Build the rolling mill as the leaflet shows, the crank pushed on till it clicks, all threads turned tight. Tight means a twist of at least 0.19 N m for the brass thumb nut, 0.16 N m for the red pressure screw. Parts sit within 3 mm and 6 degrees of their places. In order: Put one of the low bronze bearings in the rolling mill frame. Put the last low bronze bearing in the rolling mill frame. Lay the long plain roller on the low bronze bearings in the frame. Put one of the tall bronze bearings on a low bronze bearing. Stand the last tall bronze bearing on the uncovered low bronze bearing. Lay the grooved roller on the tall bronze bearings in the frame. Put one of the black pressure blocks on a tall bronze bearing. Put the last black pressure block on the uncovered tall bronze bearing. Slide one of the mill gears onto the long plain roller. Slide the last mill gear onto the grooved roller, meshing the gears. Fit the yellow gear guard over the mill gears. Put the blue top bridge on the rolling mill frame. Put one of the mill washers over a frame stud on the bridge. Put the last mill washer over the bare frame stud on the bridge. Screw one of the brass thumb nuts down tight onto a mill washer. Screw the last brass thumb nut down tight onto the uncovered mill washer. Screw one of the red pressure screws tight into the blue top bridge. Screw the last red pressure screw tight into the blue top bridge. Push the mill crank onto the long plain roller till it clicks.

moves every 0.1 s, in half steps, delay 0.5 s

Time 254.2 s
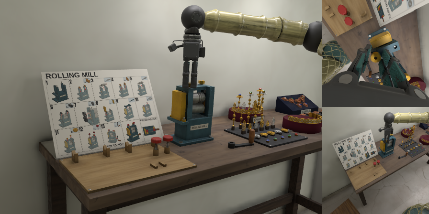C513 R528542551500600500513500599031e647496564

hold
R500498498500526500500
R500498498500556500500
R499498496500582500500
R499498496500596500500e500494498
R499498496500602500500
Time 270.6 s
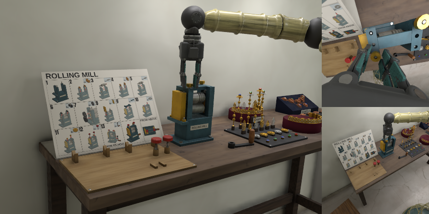C513 R528543551500600500598500519031e648493563

R500500500500436500468
R500500500500466500500
hold
hold
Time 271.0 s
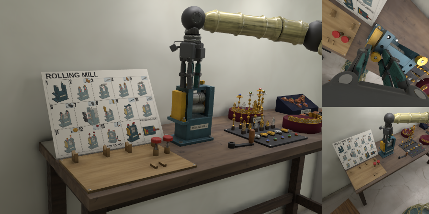C513 R528543551500600500557500582031e648496563

hold
hold
R499498496500528500500
R499498496502558500500
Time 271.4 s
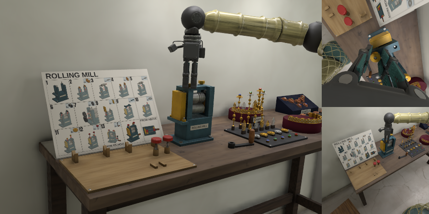C513 R528543552500600500512500599023e647497564

R499498496502582500500e498496498
R500498498500596500500
R500498498500604500500
R500498498500606500500
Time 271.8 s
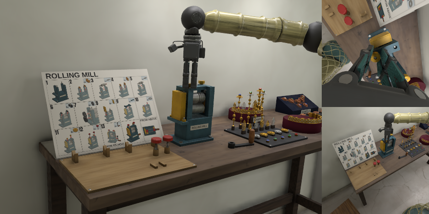C513 R528543552500600500514500599021e647497564

R499498496500604500500
R499498496502604500500e500494498
R499498496502604500500
R499498496500604500500
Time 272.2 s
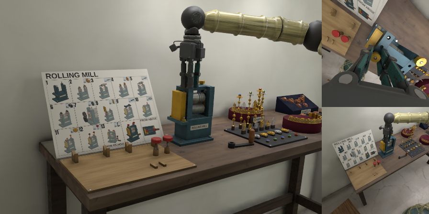C513 R528543552500600500577500564021e648495563

R499498496500606500500
R499498496500606500500
R499498496500604500500
R499498496500604500500e500492498
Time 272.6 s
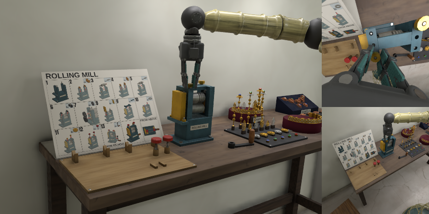C513 R528543552500600500600500501021e648493563

R499498496500604500500
R499498496500604500500
R499498496500604500500
R499498496500606500500
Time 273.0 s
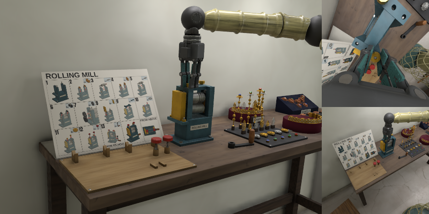C513 R528543552500600500571500430021e648491562

R499498496502606500500e499490496
R499498496502604500500
R499498496500600500500
R499498496500588500500
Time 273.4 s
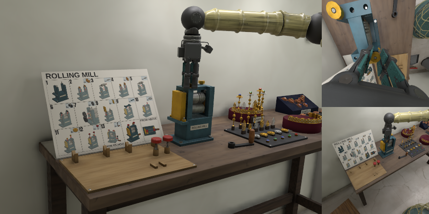C513 R528543552500600500501500400021e648488561

R499498496500568500510
R499498496500536500509
hold
hold
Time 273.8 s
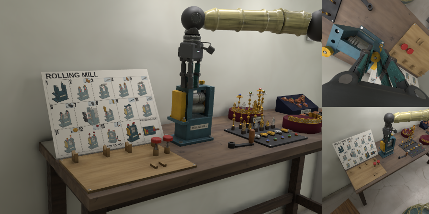C513 R528543552500600500430500428021e648486560

R500500500500494500500
R500500500500470500500
R500498498500442500500
R500498498500418500500
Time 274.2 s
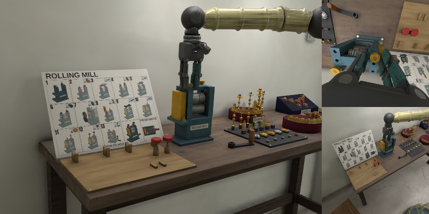C513 R528543551500600500408500461031e648483559

R500500498500404500500e499518506
R500500500500398500500
R500500500500396500500
R502498498500396500500
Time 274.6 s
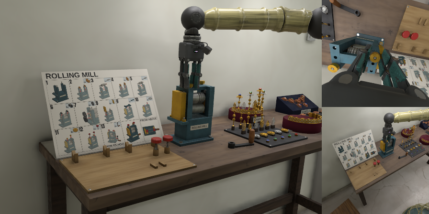C513 R528543551500600500415500448031e648484560

R502498498500396500500
R500498498500394500500
R498500498500394500500e497520507
R500500498500396500500
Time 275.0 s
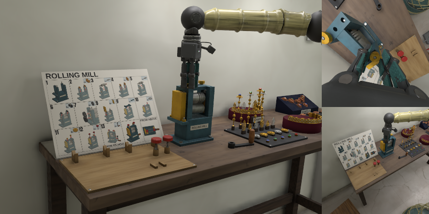C513 R528543552500600500480500402031e648487561

R500500500500396500500
R500498498500396500500
R500498498500396498500
R500500498500396498500
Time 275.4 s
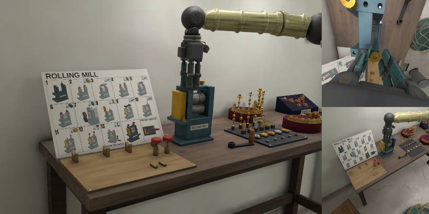C513 R528543551500600500555500417031e648490562

R500500498500396500500
R500500498500396500500
R502498500500396500500e499516504
R500498500500396500500
